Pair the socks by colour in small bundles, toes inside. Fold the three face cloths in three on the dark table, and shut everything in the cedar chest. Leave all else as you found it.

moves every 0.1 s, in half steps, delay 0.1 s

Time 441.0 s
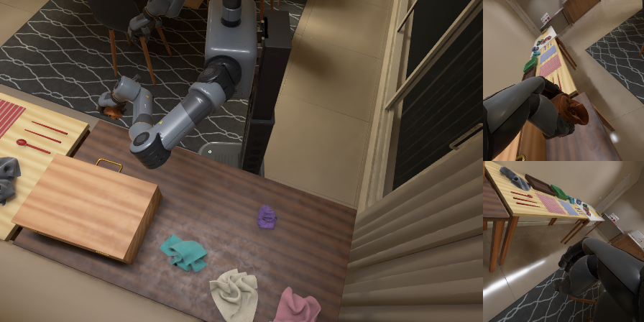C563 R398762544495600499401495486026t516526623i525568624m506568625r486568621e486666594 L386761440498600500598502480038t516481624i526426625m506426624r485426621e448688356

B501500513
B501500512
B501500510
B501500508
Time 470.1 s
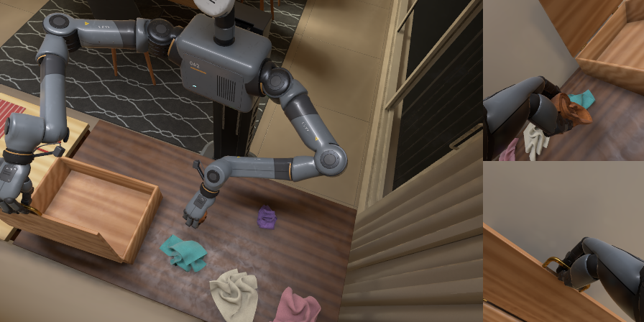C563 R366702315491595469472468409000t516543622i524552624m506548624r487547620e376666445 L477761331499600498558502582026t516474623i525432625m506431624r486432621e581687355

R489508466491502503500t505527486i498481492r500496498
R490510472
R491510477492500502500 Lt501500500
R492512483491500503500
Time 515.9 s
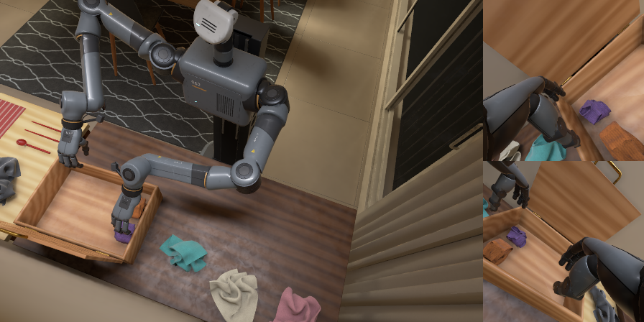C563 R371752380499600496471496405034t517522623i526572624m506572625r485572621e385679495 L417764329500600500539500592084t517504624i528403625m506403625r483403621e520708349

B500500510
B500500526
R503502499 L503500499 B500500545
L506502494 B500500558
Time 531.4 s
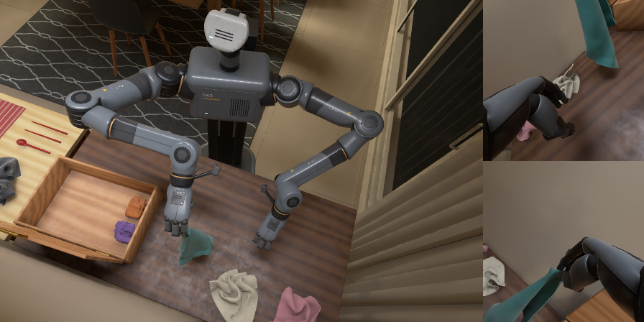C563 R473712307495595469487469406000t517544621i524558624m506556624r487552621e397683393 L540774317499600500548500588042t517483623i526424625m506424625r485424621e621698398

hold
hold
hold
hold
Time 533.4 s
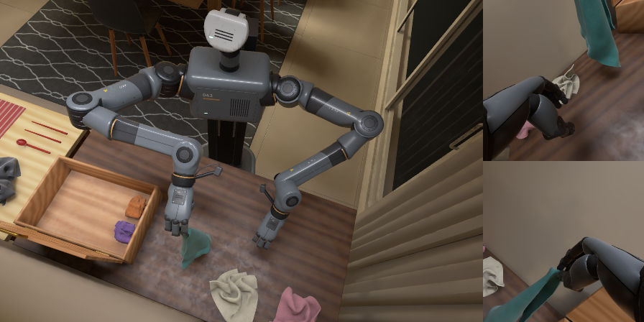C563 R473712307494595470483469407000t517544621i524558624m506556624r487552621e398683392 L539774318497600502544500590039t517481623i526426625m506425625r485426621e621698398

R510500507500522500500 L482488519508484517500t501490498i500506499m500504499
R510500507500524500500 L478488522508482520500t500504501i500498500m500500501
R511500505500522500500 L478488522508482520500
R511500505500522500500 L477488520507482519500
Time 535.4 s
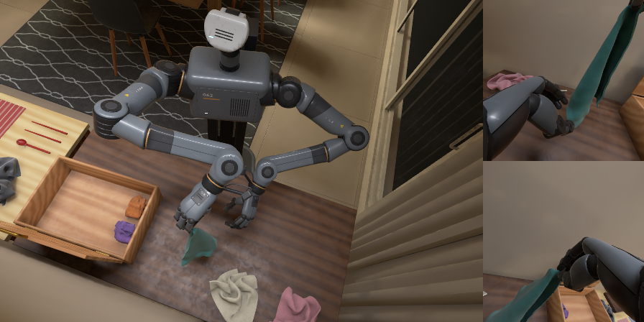C563 R479712309478595478433469433000t517544621i524557624m506556624r487552621e423671380 L505763329428567483477500597035t517479624i526427624m506427625r485427621e618727401

R504500505500506500500e528498490 L458502491494482520500
R501500506500504500500e526498491 L457504488493482517500
R501500506501504498500e526498491 L457504488493482517500
R501502506501504498500e524500490 L461504490494484515500
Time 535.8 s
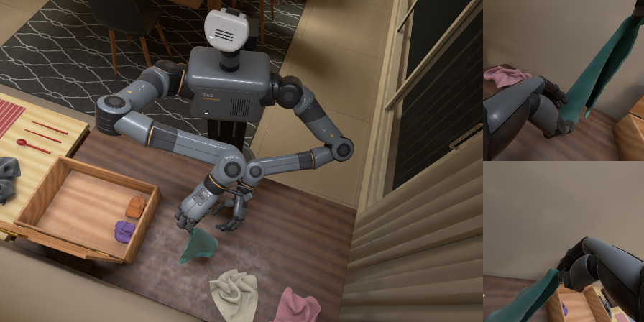C563 R479712309477595479430469436000t517544621i524557624m506556624r487552621e425668380 L496762326422555470464500593035t517479624i526427624m506427625r485427621e609742398

Re523500491 L473504494495488511500
L482504498497492508500
L492504502
hold
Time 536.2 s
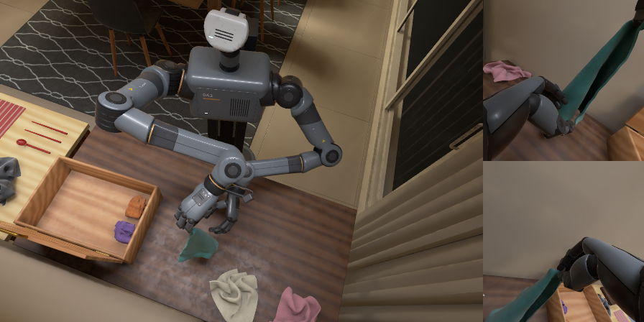C563 R479712309477595479429469436000t517544621i524557624m506556624r487552621e426666381 L491762324421550464458499591035t517479624i526427624m506427625r485427621e603747397

hold
hold
hold
L499504504
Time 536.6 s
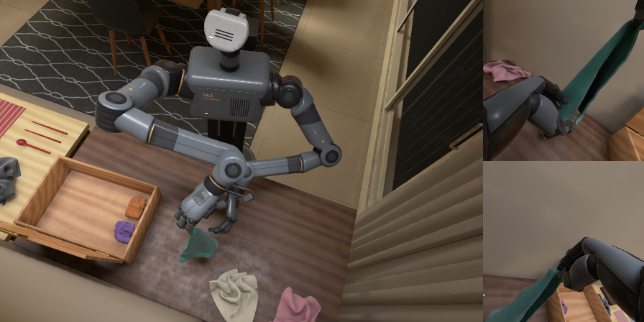C563 R479712309477595479429469436000t517544621i524557624m506556624r487552621e426666381 L491762324421550464458499591035t517479624i526427624m506427625r485427621e603748397

hold
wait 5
L493504503
L487506501
L478508500
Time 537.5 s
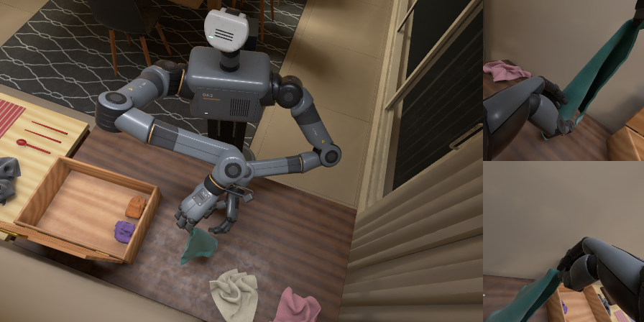C563 R479712309477595479429469436000t517544621i524557624m506556624r487552621e426666381 L490763324421550464458499591035t517479624i526427624m506427625r485427621e601749396

L471512497e464504468
Re519508489 L465512495e457504466
L464514493e455506470
L464516493e454506471
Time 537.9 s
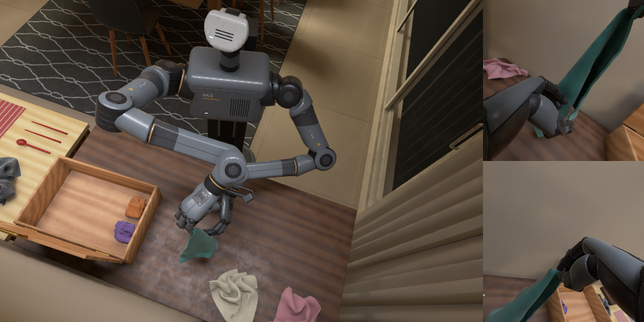C563 R479712309477595479430469436000t517544621i524557624m506556624r487552621e426665382 L484765322421550464458499591035t517479624i526427624m506427625r485427621e595751393

L465516491e456504473
L470514492e459502475
L474516492e462502477
L482512495
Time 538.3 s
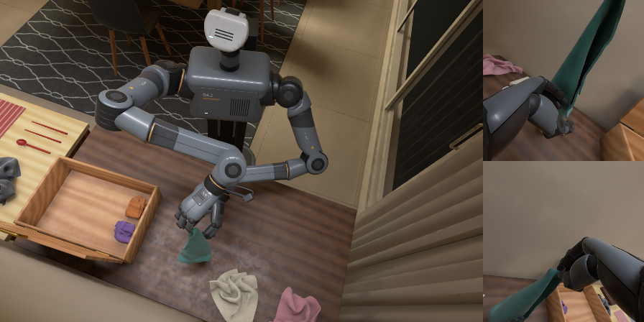C563 R479712309477595479429469436000t517544621i524557624m506556624r487552621e426665382 L477767319421550464458499591035t517479624i526427624m506427625r485427621e589752390

L487508498t500497500i500501500m500504499r500503500
L496506499i500500501m500502499r501506500
L500504500t500489498i500505500m500504499
L503502499t500496500i500503500m500504500
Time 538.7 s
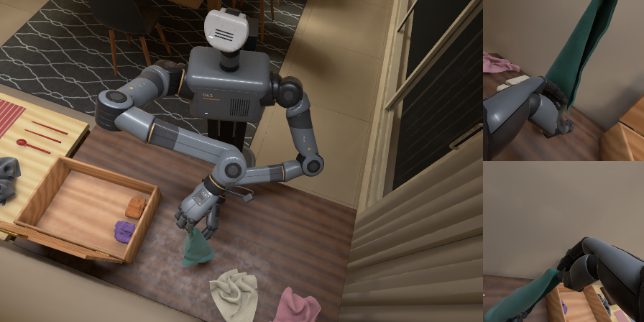C563 R479712309477595479429469436000t517544621i524557624m506556624r487552621e426665382 L474769318421550464458499591032t517477624i526428624m506429624r485430621e586753389

L503502499t500497500i500505500r500505500
L503502499t500499501i500504500m500504500
L503502499i500505500m500504500r500505500
Lt500497500i500505500m500504500r500505500
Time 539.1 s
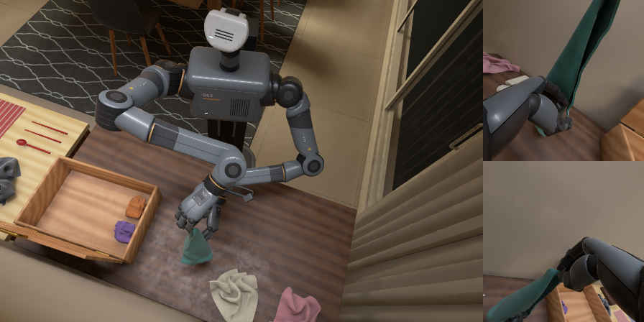C563 R479712309477595479429469436000t517544621i524557624m506556624r487552621e426665382 L475769317421550464458499591020t517471623i525434625m506434624r486436621e587753389

L502502501t500496500i500505500m500504500r500505500
Lt500496500i500505500m500504500r500505500
Lt500496500i500505500m500504500r500505500
Lt500496500i500505500m500504500r500505500
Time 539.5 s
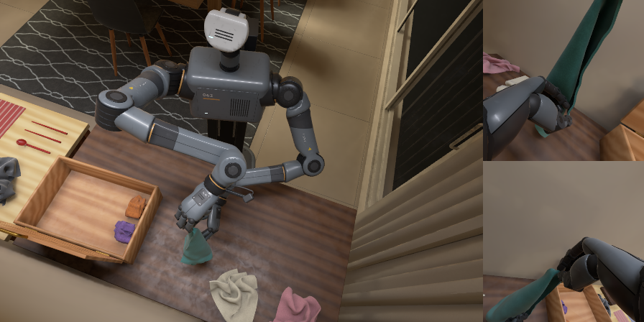C563 R479712309477595479429469436000t517544621i524557624m506556624r487552621e426665382 L475769316421550464458499591011t517467624i525440625m506439624r486442621e587753389

Lt500496500i500505500m500504500r501506500
Lt500496500i499505500m500505500r501506500
Lt500495500i499505500m500505500r501506500
Lt500495500i499506500m500505500
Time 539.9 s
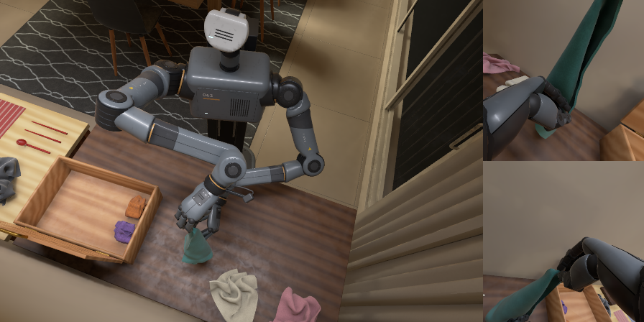C563 R479712309477595479429469436000t517544621i524557624m506556624r487552621e426665382 L475769316421550464458499591000t517462624i524446625m506445624r487450621e587753389

Lt500495500i499506499m500505500
Lt500495500m500505500
Lt500493499i500503499m500502500
Lt501487496i499508497m500503498
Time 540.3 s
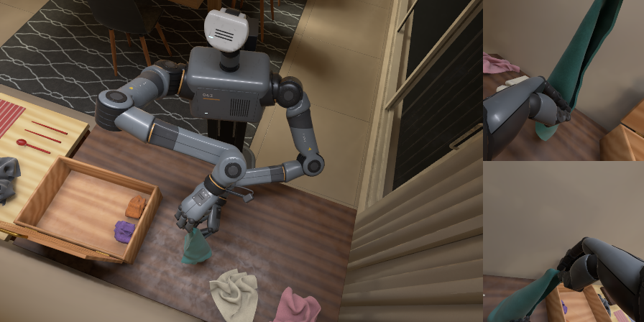C563 R479712309477595479429469436000t517544621i524557624m506556624r487552621e426665382 L475769316421550464458499591000t517460625i524449625m506450625r487452621e587753389

Lt503477490i499514494m500506496
Lt505467484i498520491m500510495
Lt506465482i498520490m500510495
Lt506466483
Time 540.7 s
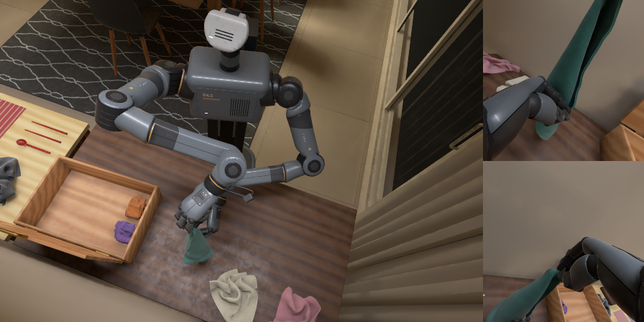C563 R479712309477595479429469436000t517544621i524557624m506556624r487552621e426665382 L475769316421550464458499591000t515458624i524452624m506451624r487452621e587753389

hold
hold
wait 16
L501500506498496499500
L504500508498492499500t505476488i499513494m500505496r500496500
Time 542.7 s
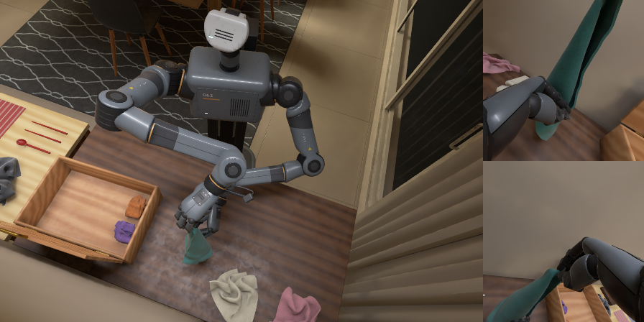C563 R479712309477595479429469436000t517544621i524557624m506556624r487552621e426665382 L475769316421550463457499590000t515456624i524450625m506451625r487452621e586753389

L507500512500488500500t503498497i500497499m500494499r499486501
L508500513500482500500t502516500i501485501m500480502r498477502
L508500513500478500500t501520501i502484501m500484502r499485500e470508492
L509500516500476500500i501485500m500487500e467508492
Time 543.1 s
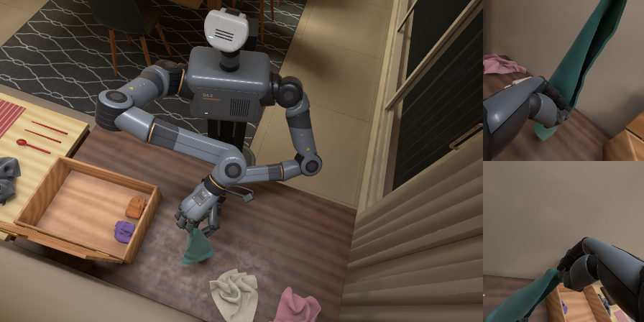C563 R479712309477595479429469436000t517544621i524557624m506556624r487552621e426665382 L477769317426550454447500585007t517463623i525441625m506438626r486435623e583756390

L509500516500476500500r500497498e466508494
L509500516500476500500e463512497
L510500514498476499500e457520507
L511500512499476497500r500499500e453526516
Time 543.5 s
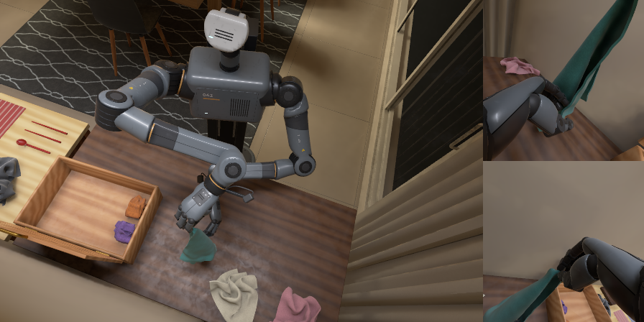C563 R479712309477595479429469436000t517544621i524557624m506556624r487552621e426665382 L479768320435550442433499574029t516476624i526430625m506430625r485431621e577760393

L508500513501478498500e457520510
L507500512500480500500
L506500509500486500500
L506502506500490500500
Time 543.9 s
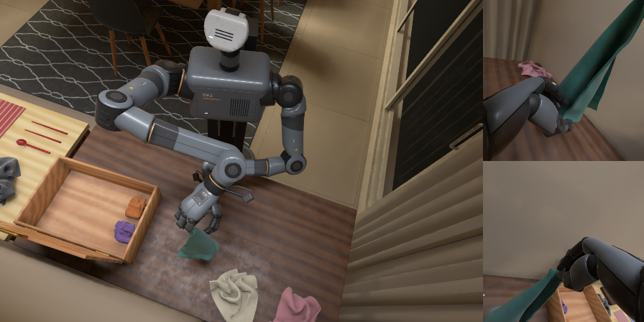C563 R479712309477595479430469436000t517544621i524557624m506556624r487552621e426665382 L481768321446550433422500563029t516476624i526430625m506430625r485430621e571765396

hold
hold
L499500504
hold
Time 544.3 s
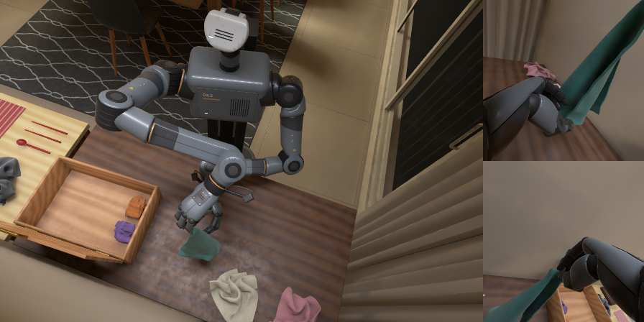C563 R479712309477595479429469436000t517544621i524557624m506556624r487552621e426665382 L482768321448550431420499560029t516476624i526430625m506430625r485430621e570765396

hold
hold
L501502503
hold
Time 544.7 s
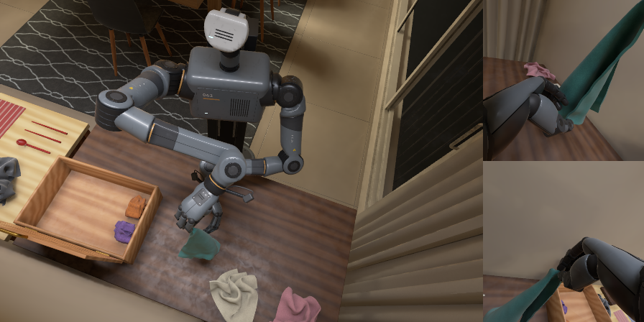C563 R479712309477595479429469436000t517544621i524557624m506556624r487552621e426665382 L482768321448550431420499560029t516476624i526430625m506430625r485430621e570765396

hold
hold
hold
hold
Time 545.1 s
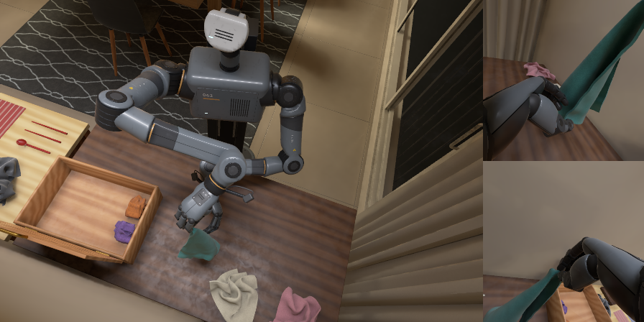C563 R479712309477595479429469436000t517544621i524557624m506556624r487552621e426665382 L482768321448550431420499560029t516476624i526430625m506430625r485430621e570765396

hold
hold
hold
hold
hold
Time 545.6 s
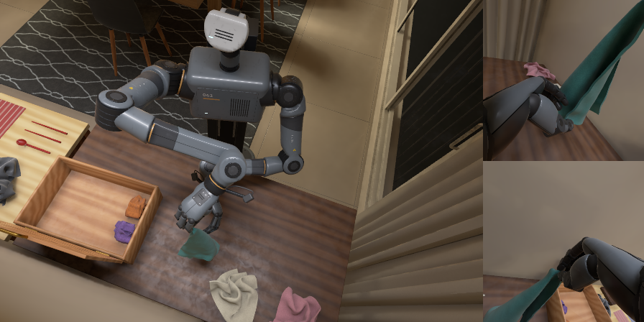C563 R479712309477595479429469436000t517544621i524557624m506556624r487552621e426665382 L482768321448550431420499560029t516476624i526430625m506430625r485430621e570765396

hold
L494502501
L488502499
L480502494
L474502492
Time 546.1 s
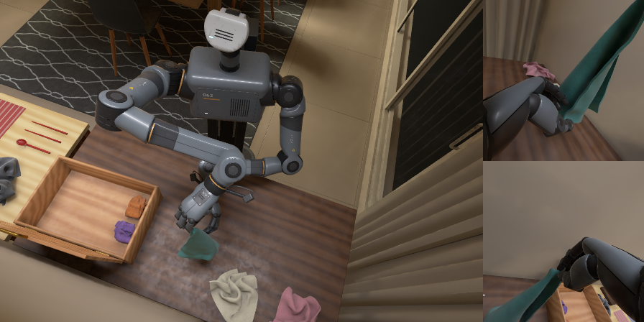C563 R479712309477595479430469436000t517544621i524557624m506556624r487552621e426665382 L480768320448550431420499560029t516476624i526430625m506430625r485430621e568765395

L472502491
L474502492
L480502494
L488502497t500496500i500503500m500503500r500502500
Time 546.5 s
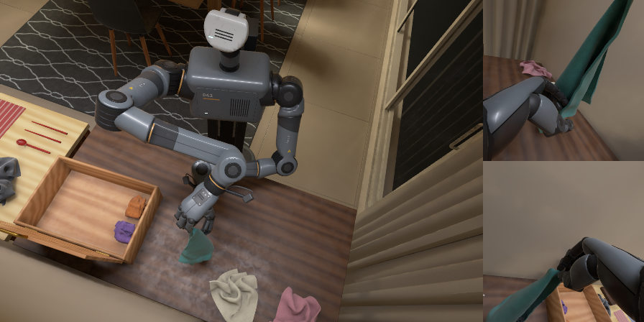C563 R479712309477595479429469436000t517544621i524557624m506556624r487552621e426665382 L474768318448550431420499560029t516476624i526430625m506430625r485430621e562764394

L497502498t501495499i500502500m500501500r501506500
L503500499t501487497i499507499m500503499e497486483
L507500500t500496500i500504500m500504500r500503500
L508502498t500499501i500505500m500504500r500505500
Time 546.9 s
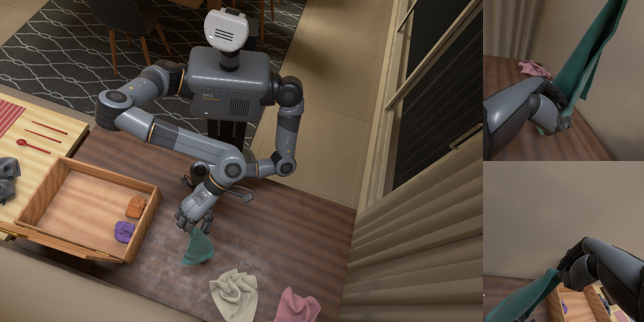C563 R479711309477595479429469436000t517544621i524557624m506556624r487552621e426665382 L474768317448550431420499560017t517467622i525435624m506433624r486435621e562764393

L507502497t500501501i500504500m500504500
L507502497t500497500i500505500m500505500r500505500
L507502500t500496500i500505500r500505500
L506500502t500496500i500504500m500504500r500505500
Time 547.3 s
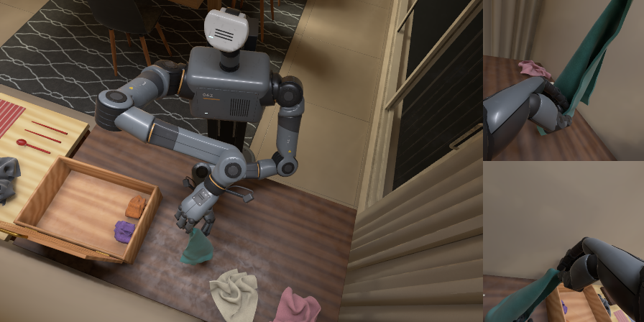C563 R479712309477595479429469436000t517544621i524557624m506556624r487552621e426665382 L476768315448550431420499560010t517466623i525441625m506439624r486441621e564763393

Lt500496500i500505500m500505500r500505500
L501502503t500496500i500505500r500505500
Lt500496500i500505500m500505500r500505500
Lt500496500i499506500m500505500r500505500
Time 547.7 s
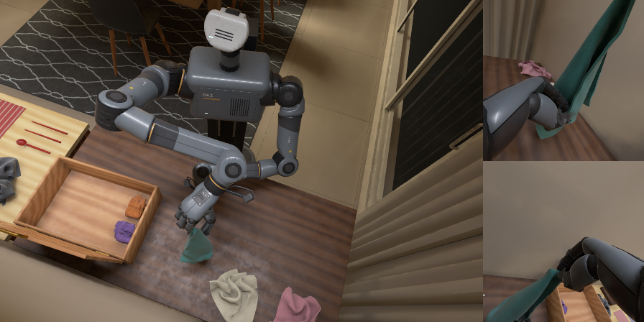C563 R479712309477595479429469436000t517544621i524557624m506556624r487552621e426665382 L476768315448550431420499560001t517463624i524446625m506444624r487448621e564763393

Lt500494500i499507499m500505500r500505500
Lt500493499m500505500
Lt500497499i500503499m500505500
Lt501486496i499509497m500503499
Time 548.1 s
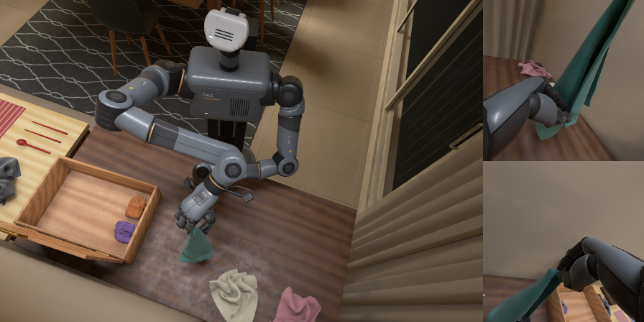C563 R479712309477595479429469436000t517544621i524557624m506556624r487552621e426665382 L476768315448550431420499560000t516463625i524448625m506450625r487452621e564763393

Lt503473490i499516494m500505497
Lt505462482i498521490m500508494
L502500504i498522490
L510500507500504500500m500505497
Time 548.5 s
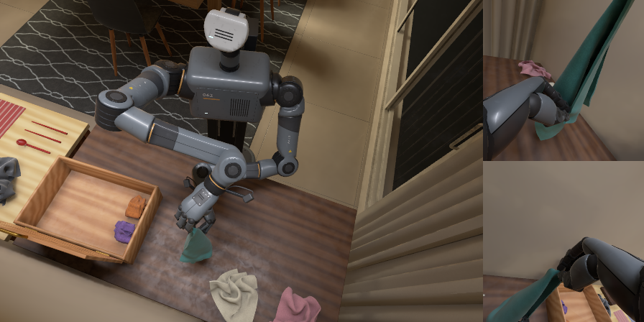C563 R479712309477595479429469436000t517544621i524557624m506556624r487552621e426665382 L476768315448550431420499560000t514456623i524449625m506451623r487452621e564763393

Re521504490 L519498508500506500500
R502500504501500498500 L532498510501510498500
R502498504502500497500e520500492 L541494511501516498500
L550492512502518497500
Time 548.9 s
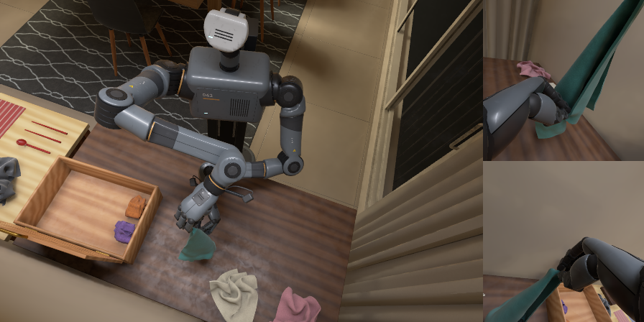C563 R479712309478596480429470436000t517544621i524557624m506556624r487552621e427663383 L482767317443551436425499566000t514455623i524450625m506450624r487452621e573763395

R502500504501500498500 L553492511503518495500e567478497
R499502504502500497500 L551490510503518495500e565472496
L549488506503518495500e560470497
R499500502 L545488504504520493500e554466498
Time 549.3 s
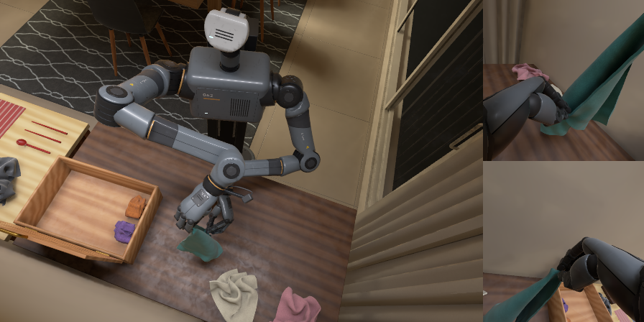C563 R479712308479596481429472436000t517544621i524557624m506556624r487552621e426662383 L493765319436555446435499576000t514455623i524450625m506450624r487452621e589759397

L542486502504520493500e551462496
R501502503 L542484502504518491500e546458492
L542484499503518488500e542456487
R496502502500498500500 L540480498503518488500e539452485
